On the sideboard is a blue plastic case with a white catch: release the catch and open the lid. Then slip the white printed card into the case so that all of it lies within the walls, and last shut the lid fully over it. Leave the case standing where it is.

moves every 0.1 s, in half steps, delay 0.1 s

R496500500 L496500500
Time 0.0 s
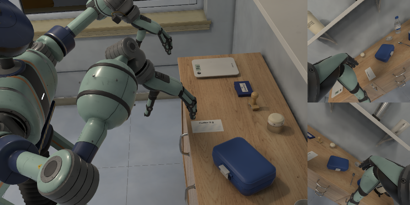C536 R500648444500600499600500500096t515488623i521606624m504606625r487607622e445629371 L490653535499600501400499499096t515512623i521394624m504394625r487393622e436634606

R496504500 L496504500
R496518500e509526509 L496516500e510524493
R498534500e509544509 L496534500e512542493
R498546500e511554509 L498546500e512552493
R498544502e510550507 L498544498e510548493
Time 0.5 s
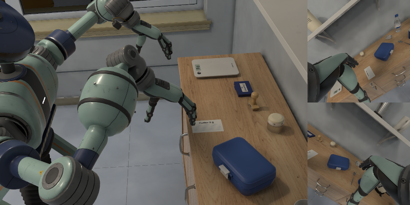C536 R500654444500600499600500500096t515488623i521606624m504606625r487607622e445633371 L490659535499600501400499499096t515512623i521394624m504394625r487393622e436639606

R496542502e509548509 L496542498e510548493
R496534500e509546511 L496534500e511546491
R496518500e509534511 L496518500e513532491
hold
hold
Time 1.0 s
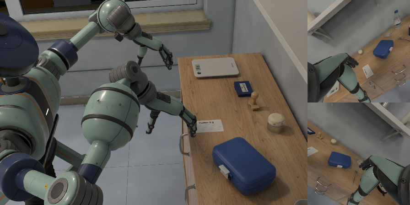C536 R500663444500600499600500500096t515488623i521606624m504606625r487607622e445644371 L490668535499600501400499499096t515512623i521394624m504394625r487393622e436649606

L496498500
hold
hold
L509506485500498496500t500497501i500503501m500503500r500504500
L520514469503494490500t500494501i500507501m500507500r500507500
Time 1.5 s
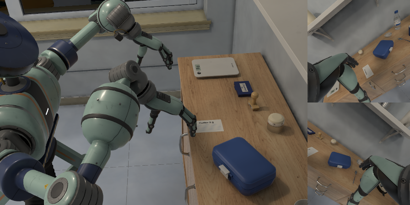C536 R500663444500600499600500500096t515488623i521606624m504606625r487607622e445644371 L491668534500600501400500498096t515511623i521395624m504394625r487394622e437649605

L533524450505492484500t500491501i500509501m500510500r500510500
L544532435505490480500t500489500i500510500m500511500r500510500
L550538427503488476500t500489500i500510500m500511500r500510500
L553540423504486474500t500495500i500502500m500501500r500505500
R496498502 L553540421506486474500t500490500i500506500m500504500r500505500
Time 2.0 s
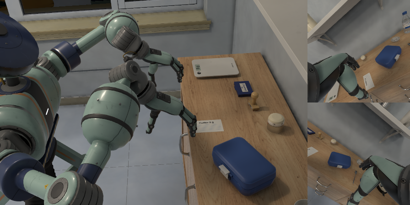C536 R500663444500600499600500500096t515488623i521606624m504606625r487607622e445644371 L503676519516598506402517490073t515497624i521410626m504409625r488409622e448650594

L553540421506486472500t500498500i500501500m500502500r500501500e557512413
L553542421506488472500t500498500i500504500m500505500r500503500
L553540423506488474500t500492500i500504500
L555540423506486474500t501480499i500510500m500505500r500502500
L555540423504486472500t500501500i500501500m500501500
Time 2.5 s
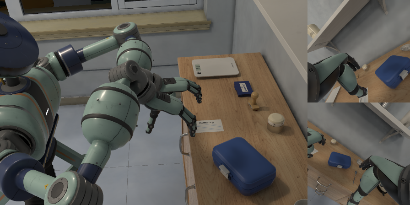C536 R500663444500600499600500500096t515488623i521606624m504606625r487607622e445644371 L521688496540590516412543478054t515484624i521417626m504414625r488412622e465654564

L555542421504486472500i500497500e529536388
L555542423506486474500e519534387
L555540423506488474500
L557542425506488474500
L556546437503488476500t500501500e496580394
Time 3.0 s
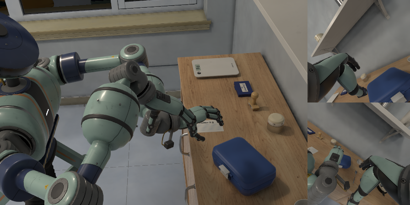C536 R500663444500600499600500500096t515488623i521606624m504606625r487607622e445644371 L538700475557577527428563471063t515492624i521414626m504414625r488413622e469663533

L553554451503490480500e488602407
L543560477503494488500e484598437
L532560498500498494500e484586465
L525550512e485570485
L517546513e487556487
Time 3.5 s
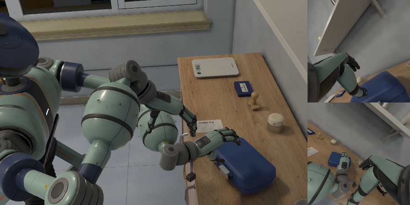C536 R500663444500600499600500500096t515488623i521606624m504606625r487607622e445643371 L550715469563571531436570468064t515493625i521414626m504414625r488413622e466685520

L509524509e491532487
L502506504
hold
hold
hold
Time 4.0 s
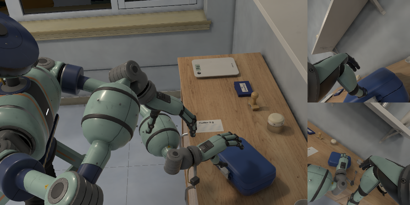C536 R500663444500600499600500500096t515488623i521606624m504606625r487607622e445644371 L551718470563571531437571468064t515493625i521414626m504414625r488413622e466688520

L496498502
L494498502
hold
L494496502
hold
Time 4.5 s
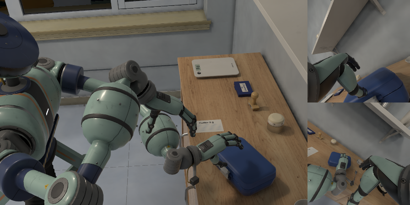C536 R500663444500600499600500500096t515488623i521606624m504606625r487607622e445644371 L551718470563571531437571468064t515493625i521414626m504414625r488413622e466688521

hold
hold
L494502502
L492508504
L492512506502500500500
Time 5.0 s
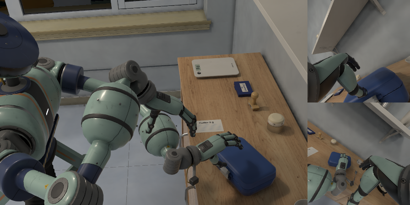C536 R500663444500600499600500500096t515488623i521606624m504606625r487607622e445644371 L551719470563571531437571468064t515493625i521414626m504414625r488413622e466689521

L494512504
L496510502
L496506502
L496502502
L496500500
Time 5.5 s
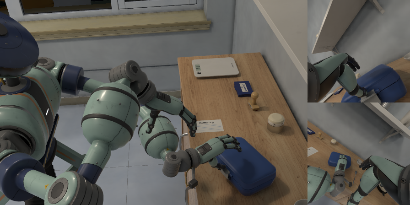C536 R500663444500600499600500500096t515488623i521606624m504606625r487607622e445644371 L550722471563571532436571469064t515493625i521414626m504414625r488413622e465690521

L498502500
hold
L496502502
hold
hold
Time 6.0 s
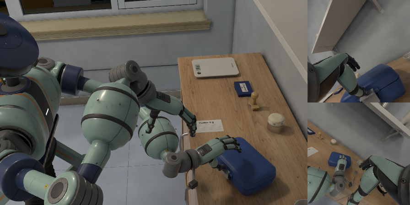C536 R500663444500600499600500500096t515488623i521606624m504606625r487607622e445644371 L550723471563571532436571469062t515491625i521414626m504414625r488413622e465691521

Lt500502500
hold
Lt499503500
hold
L496502502
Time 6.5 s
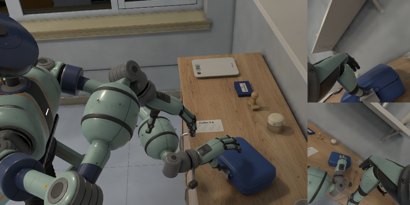C536 R500663444500600499600500500096t515488623i521606624m504606625r487607622e445644371 L550723471563571532436571469062t515491625i521414626m504414625r488413622e465691521

L492504500t499504500
L490504497
L486506495
L484508495t499506499e491520485
L484508495t499507499e489526487
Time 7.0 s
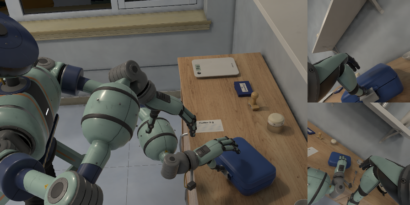C536 R500663444500600499600500500096t515488623i521606624m504606625r487607622e445644371 L548723469563571531436571469063t515492624i521414626m504414625r488413622e465692520

L486510497e489524487
L486510497500500498500t500503500e491516487
L486508497t500501500
L486506495t500498501
L490498497t500496501
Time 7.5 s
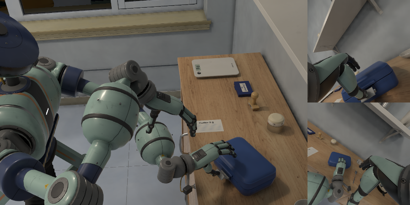C536 R500663444500600499600500500096t515488623i521606624m504606625r487607622e445643371 L545726468564570531437571469068t514497624i521414626m504414625r488413622e464696520

L496480500
L506472504
L513478511
L517486513
L517492511
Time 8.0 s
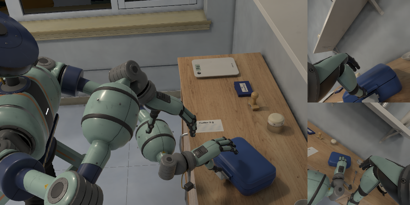C536 R500663444500600499600500500096t515488623i521606624m504606625r487607622e445643371 L548722470564570532437571469064t515493625i521414626m504414625r488413622e464694521

L511496509
L504498506
hold
hold
L496506500
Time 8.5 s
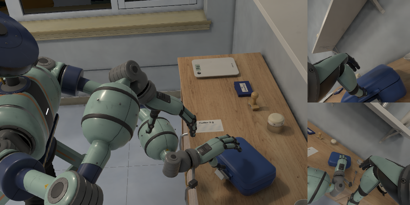C536 R500663444500600499600500500096t515488623i521606624m504606625r487607622e445643371 L550722471564570532437571469064t515493625i521414626m504414625r488413622e465693521

L494512498
L492514498
L492514498
L494516500
L494516500
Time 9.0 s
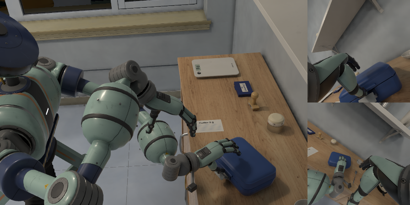C536 R500663444500600499600500500096t515488623i521606624m504606625r487607622e445643371 L550726470564570532437571469064t515493625i521414626m504414625r488413622e463696520

L498514502
L500510504
L502506504
L504504504
L504500504
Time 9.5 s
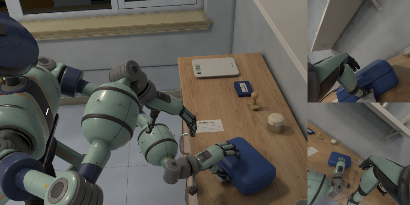C536 R500663444500600499600500500096t515488623i521606624m504606625r487607622e445643371 L551730471564570532437571469064t515493625i521414626m504414625r488413622e463697519

L502498504
L502496504
L500494504498502500500t501499499
L496490502
L496484502500504500500
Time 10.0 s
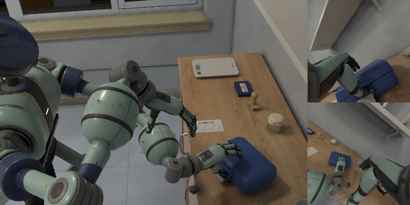C536 R500663444500600499600500500096t515488623i521606624m504606625r487607622e445643371 L552729471564571531436571469065t515493624i521414626m504414625r488413622e463697520

L496476500502506500500
L498474502500508500500e508486506
L500472502500508500500e508484508
L502470502500508500500e506486508
L500480502500506500500t500499501
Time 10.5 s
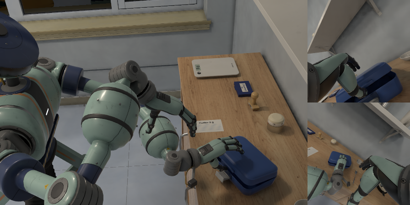C536 R500663444500600499600500500096t515488623i521606624m504606625r487607622e445644371 L552723471565571527435571473064t515493624i521414626m504414625r488413622e465694524

hold
hold
hold
L504480504500504498500
L510462507500510498500
L517450511500514500500t499498500
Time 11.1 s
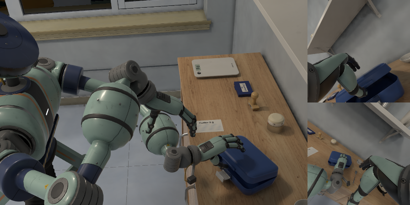C536 R500663444500600499600500500096t515488623i521606624m504606625r487607622e445644371 L554719471567570524434571476064t515493625i521414626m504414625r488413622e467691529

L521446511500518500500
L529444516500520500500
L535448518500522500500e508468531
L541450520500524500500
L545454523500524500500
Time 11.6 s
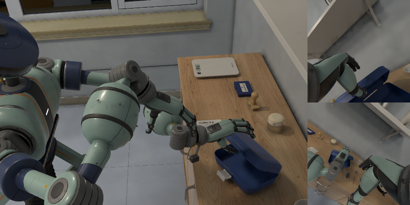C536 R500663444500600499600500500096t515488623i521606624m504606625r487607622e445644371 L563705474570570512430571489063t514492625i521414626m504414625r488413622e469682540

L547462525500522500500
L547466523500522500500t501500500
L541474522500516498500t501501500
L535478520498508498500
L529486518498504500500
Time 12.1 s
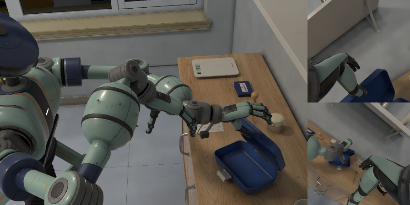C536 R500663444500600499600500500096t515488623i521606624m504606625r487607622e445644371 L576697480571571499429571501064t515492625i521414626m504414625r488413622e470678545

L521490513
L515494511
L509494509
L502496504
hold
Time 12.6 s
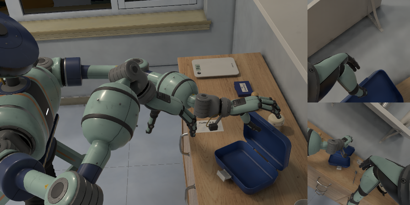C536 R500663444500600499600500500096t515488623i521606624m504606625r487607622e445644371 L582695483571571498429571502064t515492625i521414626m504414625r488413622e470677544

hold
hold
hold
L496498500
hold
L494498500
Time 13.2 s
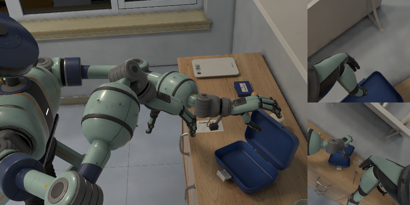C536 R500663444500600499600500500096t515488623i521606624m504606625r487607622e445644371 L582695483571571498429571502064t515492625i521414626m504414625r488413622e470677544

hold
hold
L490504525502500504500e500498502
L483508553501498510500e496496534
L477512581499498514500e497498554
L472518596499498518500e490504568
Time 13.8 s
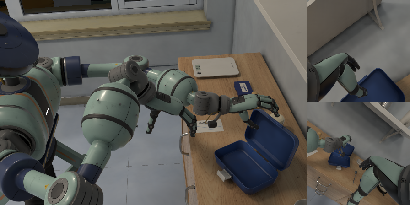C536 R500663444500600500600500500096t515488623i521606624m504606625r487607622e445644371 L580696488568573499427568502064t515493625i521414626m504414625r488413622e469676550

L472518604501498518500e484498573
L470522604501498520500e482498567
L472526602501498520500e478498563
L474530599501498520500
L478546593501498518500
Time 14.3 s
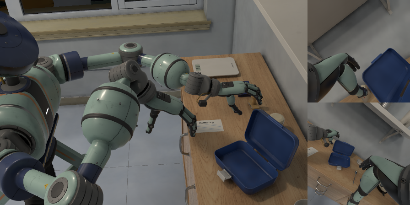C536 R500663444500600500600500500096t515488623i521606624m504606625r487607622e445643371 L573702516555583500417555500064t515493625i521414626m504414625r488413622e463674574

L485552581501500516500
L490570568501500514500
L495576556499498512500e496526500
L499578546499498510500e503528488
L500574538500500508500e509528481
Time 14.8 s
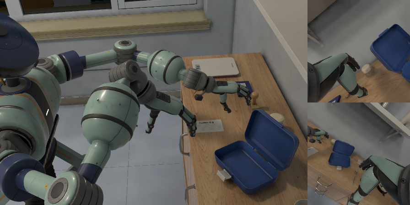C536 R500663444500600499600500500096t515488623i521606624m504606625r487607622e445643371 L569722538542591500409542499064t515493625i521414626m504414625r488413622e457679585

L498568530502500506500e507532478
L499544522502500504500
L495526510
hold
hold
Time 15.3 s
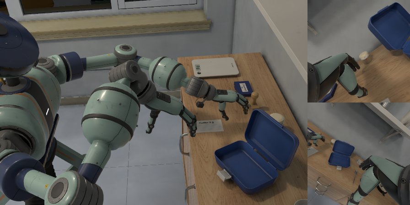C536 R500663444500600499600500500096t515488623i521606624m504606625r487607622e445644371 L570735544537593501407537499064t515493625i521414626m504414625r488413622e456684585

hold
L494500500
L492510500498500500500
L490520499
L492518500
L494510500
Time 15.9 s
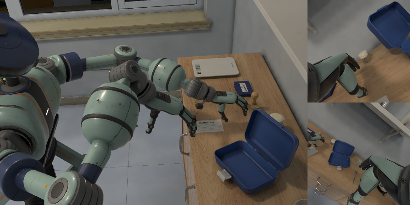C536 R500663444500600499600500500096t515488623i521606624m504606625r487607622e445644371 L569738544537593500407537499064t515493625i521414626m504414625r488413622e456685586

L494506500
L494506498
L492504500
L488504499
L482504501
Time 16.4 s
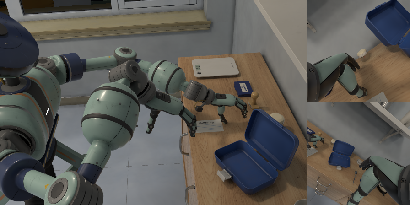C536 R500663444500600499600500500096t515488623i521606624m504606625r487607622e445644371 L568740544538593500407538499064t515493625i521414626m504414625r488413622e456687585

L478504501
L472506500
L466506500t499503500
L464504500
L466504500t499506499
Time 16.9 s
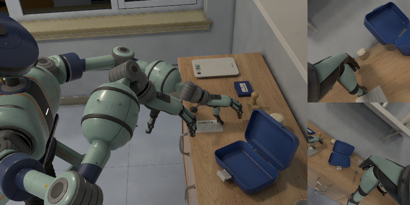C536 R500663444500600499600500500096t515488623i521606624m504606625r487607622e445644371 L562740544538593500407538499060t516489625i521414626m504414625r488413622e452688591

L466506500
L464506500t499507499
L464504500t499508500
L468506500
L478506501t500507500
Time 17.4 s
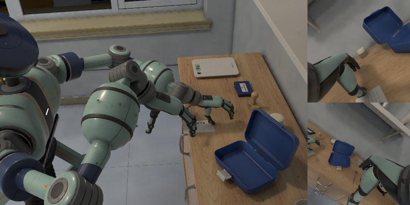C536 R500663444500600499600500500096t515488623i521606624m504606625r487607622e445644371 L554740544538593500408538499062t515491624i521414626m504414625r488413622e447689596

Lt500508500
hold
Lt500509500
L496494500500500498500t500502500i500501500m500502500r500502500
L492478500500498492500t500496500i500504500m500505500r500505500
L484464499501494482500t500489500i500508500m500508500r500508500
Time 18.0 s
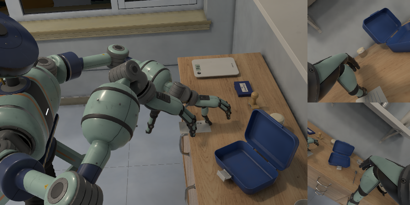C536 R500663444500600499600500500096t515488623i521606624m504606625r487607622e445644371 L552739544539592500408539499064t515493624i521414626m504415625r488414622e446689597

L462470500504490474500t500488500i500510500m500510500r500510500
L444484499506486468500t500489500i500511500m500511500r500511500
L436494496506486466500t500490500i500511500m500511500r500511500e482540503
L436496494506484466500t500498500i500503500m500501500r500506500e486538497
L436498494506484466500t501486497i500509498m500504499r500504500
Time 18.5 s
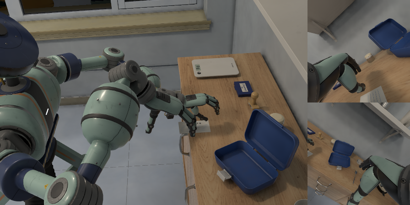C536 R500663444500600499600500500096t515488623i521606624m504606625r487607622e445644371 L541733544561579510422562492031t515476624i521430626m504430625r488430622e439697601

L436500494506484466500t500501500i500503500m500503500
L434500496508484466500t500501500i500501500m500501500
L436500494508484466500t501491498i500506499m500503499e499542478
L436502494508484466500t500501500i500499500m500501500e502540474
L436506492508484466500t500497500i500502500m500502500e502544470
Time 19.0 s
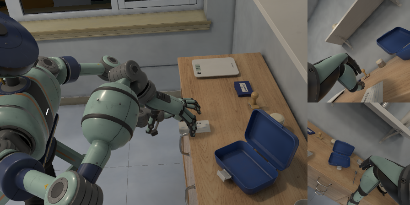C536 R500663444500600499600500500096t515488623i521606624m504606625r487607622e445644371 L525732543580555524447584487019t516469623i521436625m504433625r488432622e435707599

L438512490508484468500t499506502i500496501m500499501
L439520486510482469500
L441526484514482467500e493564451
L443532483514484467500t500501500e479574449
L451544485514486469500e469576446
